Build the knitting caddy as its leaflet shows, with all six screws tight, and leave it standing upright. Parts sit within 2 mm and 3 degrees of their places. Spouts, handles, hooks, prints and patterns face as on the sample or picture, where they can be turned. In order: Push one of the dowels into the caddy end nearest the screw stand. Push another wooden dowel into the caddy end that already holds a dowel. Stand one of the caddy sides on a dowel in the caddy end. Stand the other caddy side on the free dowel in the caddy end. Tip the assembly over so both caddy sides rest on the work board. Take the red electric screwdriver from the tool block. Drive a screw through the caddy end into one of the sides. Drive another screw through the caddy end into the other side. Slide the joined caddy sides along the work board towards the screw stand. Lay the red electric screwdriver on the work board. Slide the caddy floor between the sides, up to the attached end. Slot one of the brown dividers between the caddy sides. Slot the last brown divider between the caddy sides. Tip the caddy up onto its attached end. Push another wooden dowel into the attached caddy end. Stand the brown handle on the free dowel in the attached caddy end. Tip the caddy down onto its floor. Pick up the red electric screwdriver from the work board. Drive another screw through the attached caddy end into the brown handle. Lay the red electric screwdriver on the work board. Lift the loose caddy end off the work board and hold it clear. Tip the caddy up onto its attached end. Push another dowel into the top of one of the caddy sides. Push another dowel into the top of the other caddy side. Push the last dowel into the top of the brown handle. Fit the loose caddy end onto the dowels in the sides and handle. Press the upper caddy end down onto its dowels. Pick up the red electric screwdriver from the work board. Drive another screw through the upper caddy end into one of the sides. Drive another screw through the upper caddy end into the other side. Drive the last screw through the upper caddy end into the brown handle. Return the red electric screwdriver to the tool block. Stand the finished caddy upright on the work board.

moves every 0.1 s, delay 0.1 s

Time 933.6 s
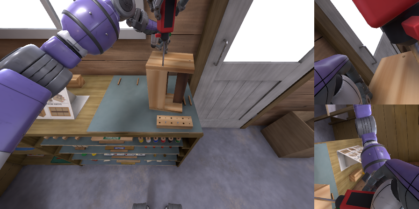C549 R507516344481574565404501471036t513520624i521570625m504571625r487571622e595502283 L508553375525596514417528452000t521456580i517449625m506457575r490459566e433537303 E501549

R501513505
Li499500499
hold
hold
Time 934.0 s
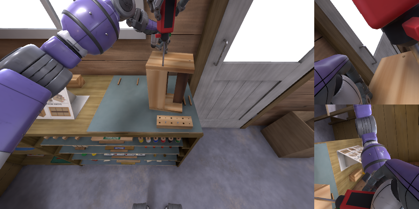C549 R507516344481574565404501471036t513520624i521570625m504571625r487572622e595502283 L508553375525596514417528452000t521456580i517449625m506457575r490459566e433537303 E501549

hold
R500513505
hold
R501513505
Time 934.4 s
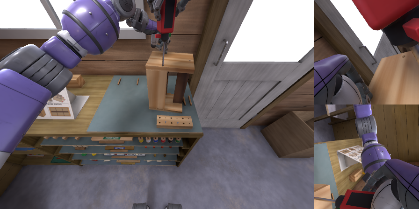C549 R507516344481574565404501471036t513520624i521570625m504571625r487572622e595502283 L508553375525596514417528452000t521456580i517449625m506457575r490459566e433537303 E501549

hold
R501513505
hold
hold
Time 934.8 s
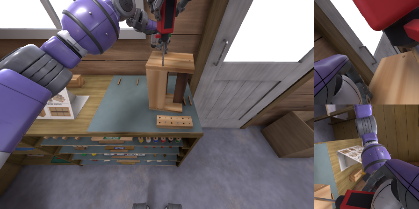C549 R507516344481574565404501471036t512520624i521570625m504571625r487572622e595503283 L508553375525596514417528452000t521456580i517449625m506457575r490459566e433537303 E501549

hold
R501513506 Li500500499
hold
hold
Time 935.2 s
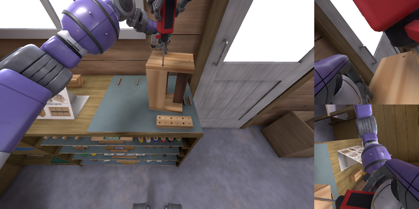C549 R507517344481574565404501471036t512519624i521570625m504571625r487572622e595503283 L508553375525596514417528452000t521456580i517449625m506457575r490459566e433537303 E501549

hold
hold
hold
hold
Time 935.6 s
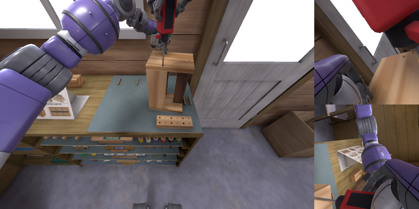C549 R507517344481574565404501471036t512519624i521570625m504571625r487571622e595503283 L508553375525596514417528452000t521456580i517449625m506457575r490459566e433537303 E501549

hold
hold
hold
hold
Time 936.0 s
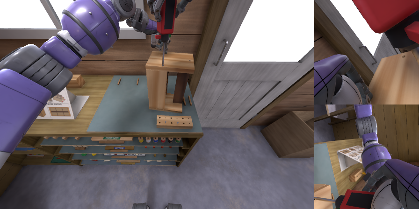C549 R507517344481574565404501471036t512519624i521570625m504571625r487571622e595503283 L508553375525596514417528452000t521456580i517449625m506457575r490459566e433537303 E501549

hold
hold
hold
hold
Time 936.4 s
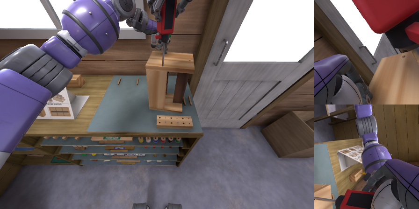C549 R507517344481574565404501471036t512519624i521570625m504571625r487571622e595503283 L508553375525596514417528452000t521456580i517449625m506457575r490459566e433537303 E501549

hold
hold
hold
hold
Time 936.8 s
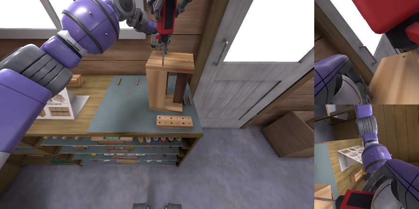C549 R507517344481574565404501471036t512519624i521570625m504571625r487571622e595503283 L508553375525596514417528452000t521456580i517449625m506457575r490459566e433537303 E501549

hold
hold
hold
hold
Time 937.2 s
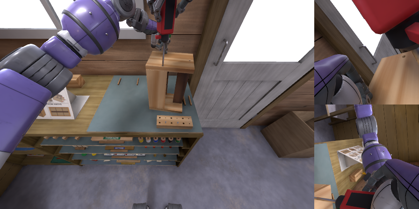C549 R507517344481574565404501471036t512519624i521570625m504571624r487571622e595503283 L508553375525596514417528452000t521456580i517449625m506457575r490459566e433537303 E501549

hold
hold
hold
hold
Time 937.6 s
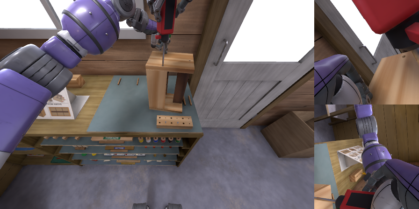C549 R507517344481574565404501471036t512519624i521570625m504571624r487571622e595503283 L508553375525596514417528452000t521456580i517449625m506457575r490459566e433537303 E501549

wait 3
R501512505
R501513505
hold
R501513505
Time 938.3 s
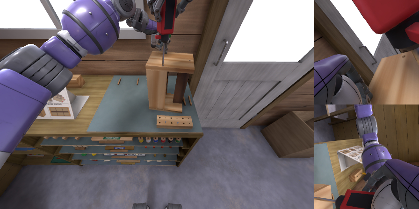C549 R507517344481574565404501471036t512519624i521569625m504571624r487571622e595503283 L508553375525596514417528452000t521456580i517449625m506457575r490459566e433537303 E501549

Re500498499
hold
hold
hold
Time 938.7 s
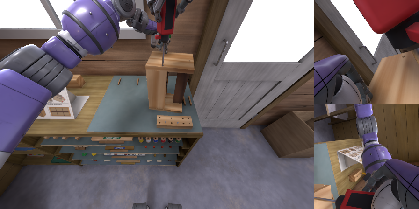C549 R507517344480573565404501471036t512519624i521569625m504571624r487571622e595502282 L508553375525596514417528452000t521456580i517449625m506457575r490459566e433537303 E501549

hold
hold
hold
hold
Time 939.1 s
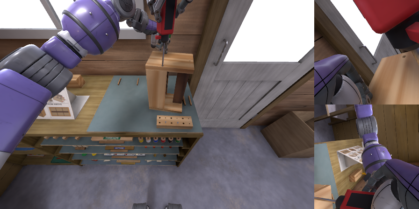C549 R507517344480573565404501470036t512519624i521569625m504571624r487571622e595503282 L508553375525596514417528452000t521456580i517449625m506457575r490459566e433537303 E501549

hold
hold
R502514505 Li500501499
Li500501499
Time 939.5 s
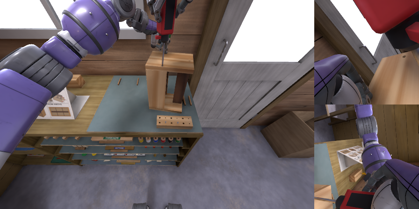C549 R507517344480573565404501470036t512519624i521569625m504571624r487571622e595503282 L508553375525596514417528452000t521456580i517449625m506457575r490459566e433537303 E501549

R502515506t507540486r501494499 Li500501499
R501516506
Li500501499
Li500501499
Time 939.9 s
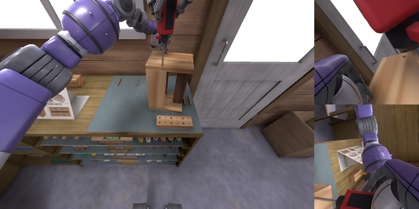C549 R507517344480573565404500470036t511519624i521569624m504570624r487571621e596503282 L508553375525596514417528452000t521456580i517449625m506457575r490459566e433537303 E501549

R502515506 Li500501499
Li500501499
Li500501499
Li500501499
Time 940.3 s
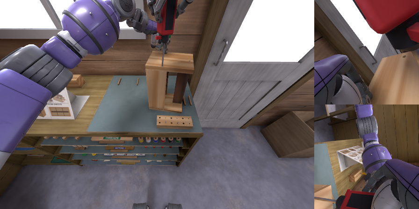C549 R507518344480573565405500470036t510518624i521568624m504570624r487571621e596503282 L508553375525596514417528452000t521456580i517449625m506457575r490459566e433537303 E501549

Li500501499
Li500501499
Li500501499
hold
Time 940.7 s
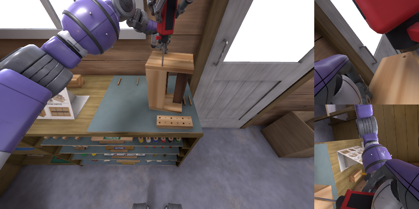C549 R507518344480573565405500470036t510518624i521568624m504570624r488571621e596503282 L508553375525596514417528452000t521456580i517449625m506457575r490459566e433537303 E501549

hold
hold
R501515506
R501516506
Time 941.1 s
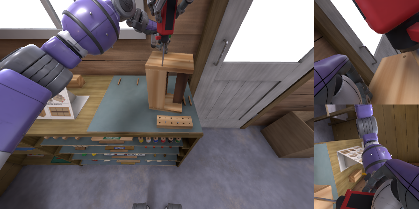C549 R507518344480573565405500470036t510518624i521568624m504570624r488571621e596503283 L508553375525596514417528452000t521456580i517449625m506457575r490459566e433537303 E501549

hold
R501517506r500495499 Li500502499
hold
Li500502499
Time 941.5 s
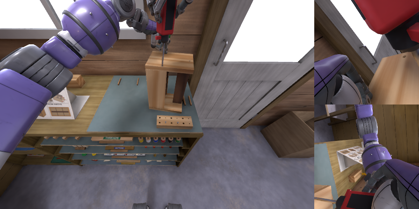C549 R507518344479573565405500470036t509518624i521568624m504570624r487572621e596503283 L508553375525596514417528452000t521456580i517449625m506457575r490459566e433537303 E501549

Li500502499
Li500502499
Rt510541486r501496500 Li500502499
Li500502499
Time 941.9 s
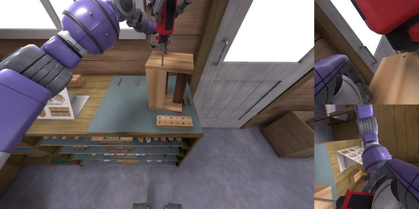C549 R507518344479573565405500470036t509518624i521568624m504570624r487572621e596503283 L508553375525596514417528452000t521456580i517449625m506457575r490459566e433537303 E501549

Li500502499
Li500502499
Li500502499
Li500502499
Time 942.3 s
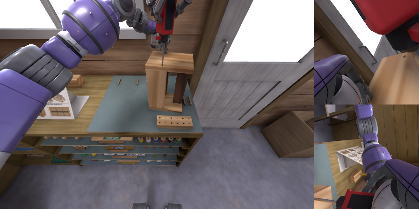C549 R507518344479573565405500470036t508518624i521568624m504570624r487572621e596503283 L508553375525596514417528452000t521456580i517449625m506457575r490459566e433537303 E501549

hold
hold
R502515506
R501514506
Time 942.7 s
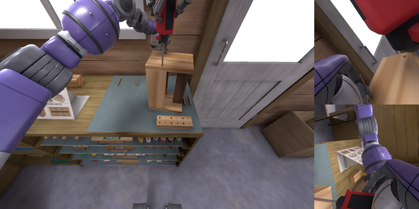C549 R507518344479573565405500470036t508518624i521568624m504570624r487572621e596503283 L508553375525596514417528452000t521456580i517449625m506457575r490459566e433537303 E501549

R501512506 Li500503499
R501510505
R501508505
R501506504
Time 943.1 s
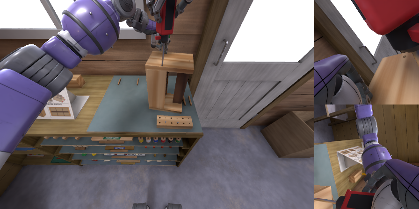C549 R507518344480574564405500470036t510518624i521568624m504570624r488572621e595503283 L508553375525596514417528452000t521456580i517449625m506457575r490459566e433537303 E501549

R500503504
R500501503
R500498503t505540486i499481494r500496499 L497511502i500502499
R500494502 L497507502i500502499
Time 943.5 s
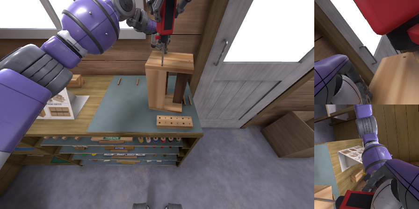C549 R507517344482575564404501471036t513519625i521569625m504570624r488571621e594502283 L508553375525596514417528452000t521456580i517450625m506457575r490459566e433537303 E501549

R499489501 L497501502
R499483500t501538486i500479493 L497493502
R499481500e494489498 L498486500
R500481499t500538486 L500483499i500499500
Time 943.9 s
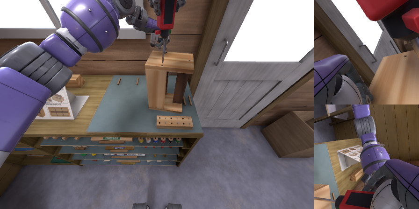C549 R506512344483575564404502472036t514519624i521570625m504571625r487571621e592498282 L508551375523596513416526452000t521456580i518454624m506457575r490459566e434534302 E501549

R500485499 L501488500
R500490500 L501492501i500499500
R500496501 L500498500i500499500
Rt501538486m500488496r501495499
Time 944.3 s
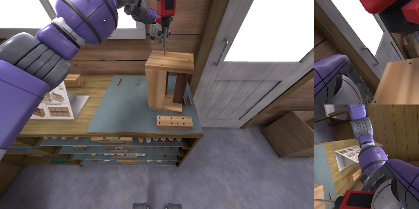C549 R506506343483575564404502472036t513519624i522570625m504571625r487572621e590496282 L508546375523597513416526452000t521456580i518455624m506457575r490459566e435532303 E501549

Li500499500
L500501500
Li500499500
hold
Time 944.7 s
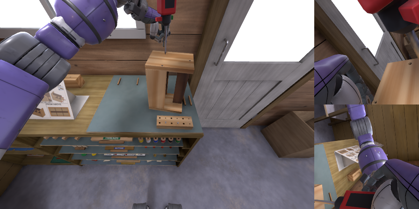C549 R507506344483575564404502472036t512519624i522569625m504571625r488572621e590496282 L508546375523597513416526452000t521457580i518455623m506457575r490459566e435532303 E501549

R500501499t501538487
L500502500
Li500499500
hold
hold
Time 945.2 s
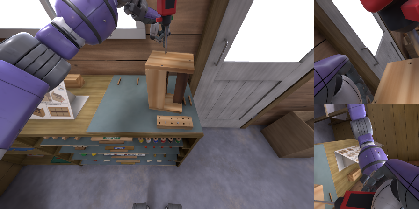C549 R507506343483575564404502472036t511519624i522569625m504571625r488573621e591496281 L508546375523597513416526452000t521457580i518455623m506457575r490459566e435532303 E501549

R501500496500498500500 L500488500
R502500492500495500500 L500478500
R504500487500490501500 L501482499
R506500484500486501500
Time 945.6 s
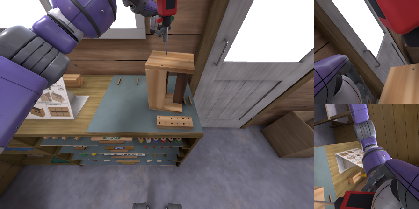C549 R507506340478575562406502465036t511519624i522569625m504571625r488573621e592498282 L508540375523597513416526452000t521457580i518455623m506457575r490459566e437528303 E501549

R507500482499484501500
R507502480499484501500e508509499
R507510481499484501500e510512498
R506520482499485500500e511515498
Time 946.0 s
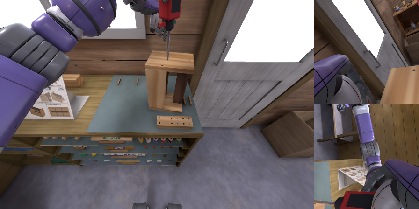C549 R510508332463575555418500443036t510519624i522569625m504571625r488573621e596503281 L508540375523597513416526452000t521457580i518455623m506457575r490459566e437528303 E501549

R505534486499488500500
R504543488500489500500
R504549489500490500500
R504550489499491501500t501538487m501487495e513526496
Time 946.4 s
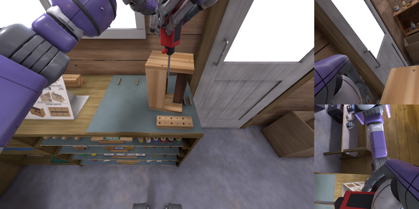C549 R511525326454575547428500430036t510519624i522569625m504571625r488573621e602514281 L508540375523597513416526452000t521457580i518455623m506457575r490459566e437529303 E501549

R504551489499491501500e511523495
R504552489499491500500
R504551489499491500500
R504549490500491500500
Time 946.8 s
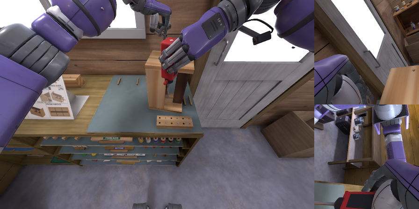C549 R513547321447575540438498421035t509519624i522569625m505571625r488573622e606525279 L508540374523597513416526452000t521457580i518455623m506457575r490459566e437528303 E501549

R503547491500491500500e504521497
R502545492500493500500e503517497
R502537495500496500500e502514498
R502530497499498500500e501513499
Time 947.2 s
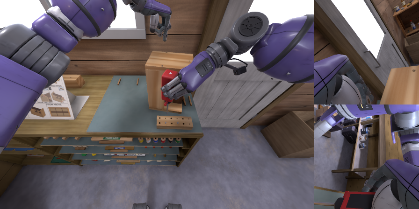C549 R513566318443575534447498415035t509519624i522569625m505571625r488573622e608534278 L508540375523597513416526452000t521457580i518455623m506457575r490459566e437529303 E501549

R501519498t504538487i498481494
R500511499500499500500 L500499500
R500505500
R500501500
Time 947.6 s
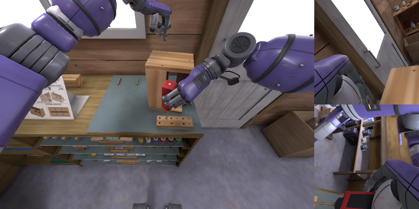C549 R514572317443575533448498415036t509519624i521569625m505571625r488573622e608536278 L508540375523597513416526452000t521457580i518455623m506457575r490459566e437528303 E501549

hold
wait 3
R500499500
R500498500 L500499500
hold
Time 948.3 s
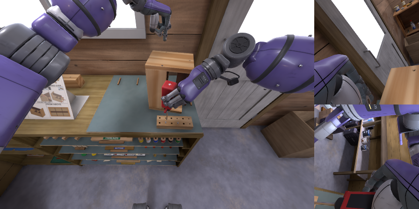C549 R514572317443575533448498415036t509519624i521569625m505571625r488573622e608536278 L508540375523597513416526452000t521457580i518455623m506457575r490459566e437528303 E501549

hold
Rt505538488
hold
R500501499500501500500
R500503499499502501500
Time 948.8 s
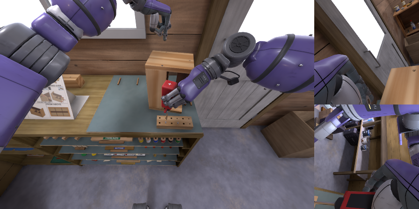C549 R514572317443575533448498415036t510519624i521569625m505571625r488573621e608536278 L508540375523597513416526452000t521457580i518455623m506457575r490459566e437528303 E501549

R500505499499502502500
R500506500499502502500
R501505500499502501500
hold
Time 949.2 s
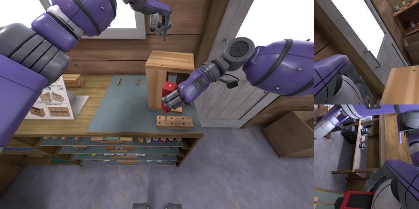C549 R513575317442574533445495416036t510519624i521569625m505571625r488573621e608538277 L508540375523597513416526452000t521457580i518455623m506457575r490459566e437528303 E501549

hold
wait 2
R501499501
hold
R500499501
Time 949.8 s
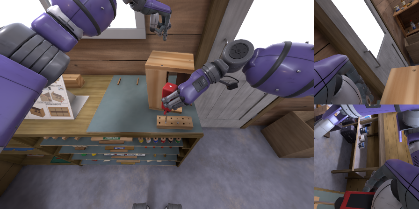C549 R514575317443575534445495417036t510519624i521569625m505571625r488573621e609538276 L508540375523597513416526452000t521457580i518455623m506457575r490459566e437528303 E501549

hold
hold
R500500500m499486495
R500501500
R500502500
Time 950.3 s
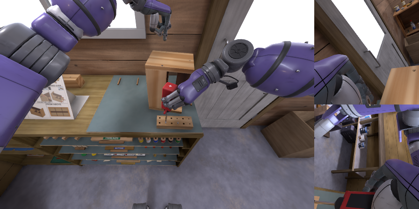C549 R514575317443575534445495417036t510519624i521569625m504571625r488573621e608538277 L508540375523597513416526452000t521457580i518455623m506457575r490459566e437528303 E501549

R500504500
R500505500
R501505500
R501505500
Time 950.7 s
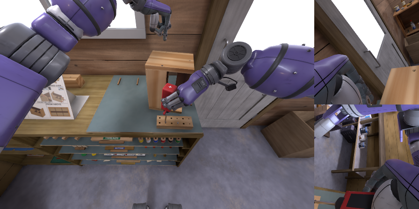C549 R514576318442574534445495417036t510519624i520569625m503571624r488572621e608539277 L508540375523597513416526452000t521457580i518455623m506457575r490459566e437528303 E501549

R500504500
R500499500
R500494500
R500486500
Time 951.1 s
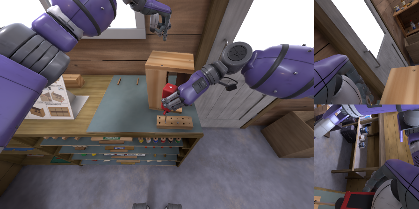C549 R514576317443575534445495417036t510519624i520569625m504571624r488572621e608539276 L508540375523597513416526452000t521457580i518455623m506457575r490459566e437528303 E501549

R500480500e500489501
R500479500e500488501
R500482500e500491500
R500486500
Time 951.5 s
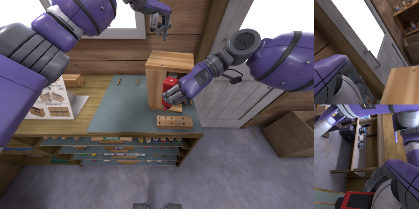C549 R514568318443575534445495417036t510519624i520569625m504571624r488572621e608535277 L508540375523597513416526452000t521457580i518455623m506457575r490459566e437528303 E501549

R500491500
R500496500
hold
Rt503538487i500481494m501486494r500495499
